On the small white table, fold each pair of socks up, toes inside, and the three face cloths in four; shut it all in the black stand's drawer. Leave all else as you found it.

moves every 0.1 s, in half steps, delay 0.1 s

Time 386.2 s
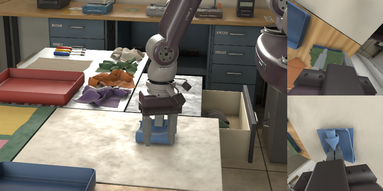C520 R514654601492585447512553584007e542540629 L512622502500600500597500523050e547505512

R504498507491500502500
R503498509491500502500
R503498509494500500510
R503500509498500499505
R502500509502500501513
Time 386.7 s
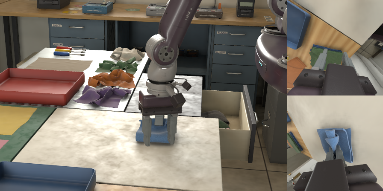C520 R515654603492582443512557581017e542542632 L512622502500600500597500523050e547505512

R502500509504500499500
R503500509506500500513
R505502512508500500500
R504502514509500498513
R504502514511500497500
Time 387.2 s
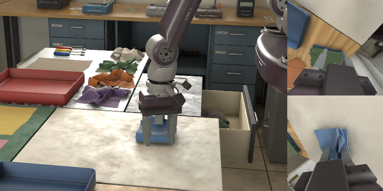C520 R515655606492585447512553584050e542541632 L512622502500600500597500523050e547505512

R503502511513500498506
R502498509515498500500
R502494507515498498506
R503488505515500498500
R503482503515500498506
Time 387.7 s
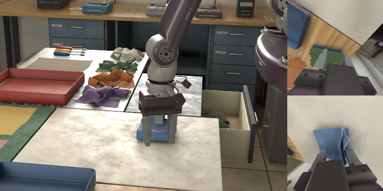C520 R515655608494591458512542590062e542538630 L512622502500600499597500523050e547505512

R505476504518500497500
R503470503518500497506
R501466502518500497500
R501466502517500499500
R501478502511500499500
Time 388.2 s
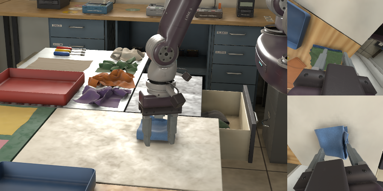C520 R516648609496596472513528595074e542529624 L512622502500600499597500523050e547505512

R502490501504500499500
hold
hold
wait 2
R504500501
R506500502
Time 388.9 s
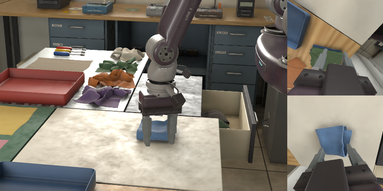C520 R515646609496597476514525596074e542525622 L512622502500600500597500523050e547505512

hold
hold
hold
R505510506507498498507
R506520508511498497513
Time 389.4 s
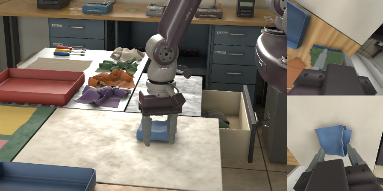C520 R516646609496597476514524596074e543525622 L512622502500600500597500523050e547505512

R506524508513498498500
R503522509513498500507
R504520507510498501500
R505520506508500500500
R503520503
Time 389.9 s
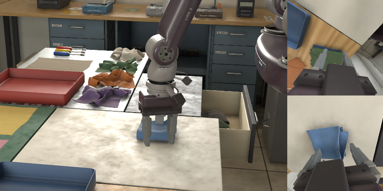C520 R516652611498599486512514598094e540529619 L512622502500600500597500523050e547505512

R502520501504500501500
R504518501
R502518501502500501500
R502516501502500499500
R502514499
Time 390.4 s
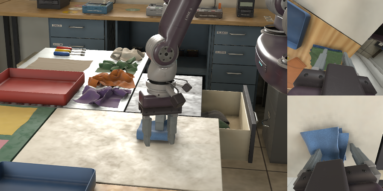C520 R517658611499599489512511599094e539534618 L512622502500600500597500523050e547505512

R502510501
R502508501
R502508501
R502508501
hold
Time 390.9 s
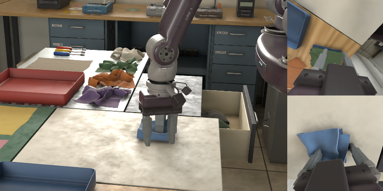C520 R517660611499599489512511599094e538537617 L512622502500600500597500523050e547505512

hold
R502504499500500500497
R503504497499500502500
R503504497498500501497
R502504494496500501500
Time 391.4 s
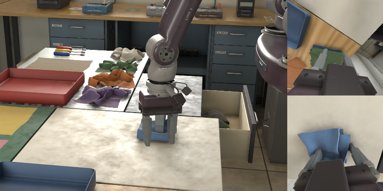C520 R516660610498599488512512599088e538537617 L512622502500600499597500523050e547505512

R502504492496500501497
R503504490496500501500
R502504492494500500497
R502504492
R500504492494498500497
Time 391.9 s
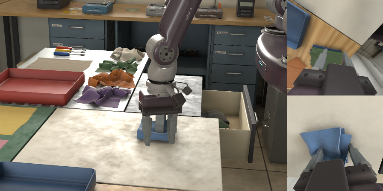C520 R516660610497599485513515598083e539537618 L512622502500600499597500523050e547505512

R501504490492498500500
R500502492492500500497
hold
R500504492496498501497
hold
